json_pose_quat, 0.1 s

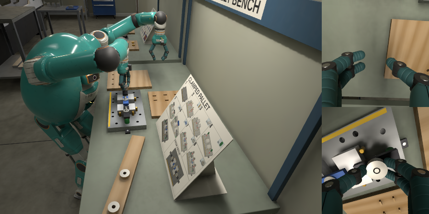R 305 68 94, 0 1 -100, -11 99 1, 26, tips 0 -21 145, 12 22 146, -12 22 146. L 418 345 175, -1 0 -100, -90 -44 1, 36, tips 0 28 146, 12 -26 146, -12 -26 147. Base. Camera 769 -869 663, -21 80 -56, 96 28 3
{"right": {"position": [0.305, 0.068, 0.094], "rotation": [0.000, -0.058, 0.998, 0.003], "gripper": 0.026, "thumb": [0.000, -0.021, 0.145], "index": [0.012, 0.022, 0.146], "middle": [-0.012, 0.022, 0.146]}, "left": {"position": [0.418, 0.345, 0.175], "rotation": [0.003, 0.850, -0.527, -0.004], "gripper": 0.036, "thumb": [0.000, 0.028, 0.146], "index": [0.012, -0.026, 0.146], "middle": [-0.012, -0.026, 0.147]}, "base": [0.000, 0.000, 0.000]}

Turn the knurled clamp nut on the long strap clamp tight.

{"right": {"position": [0.303, 0.067, 0.094], "rotation": [-0.002, 0.194, 0.981, 0.004], "gripper": 0.011, "thumb": [0.000, -0.004, 0.138], "index": [0.012, 0.007, 0.141], "middle": [-0.012, 0.008, 0.142]}, "left": {"position": [0.418, 0.345, 0.176], "gripper": 0.037}}
